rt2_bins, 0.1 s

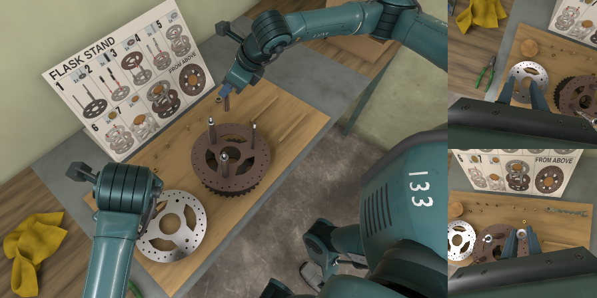R 532 -84 204, 44 16 -88, 34 -94 0, 18. L 458 269 204, 35 3 -93, 9 -100 0, 32. Base. Camera 186 280 724, 38 -37 -85, -74 -67 -3

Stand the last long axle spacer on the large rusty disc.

0 114 131 139 128 127 131 254 128 128 128 128 128 128 182 128 128 128
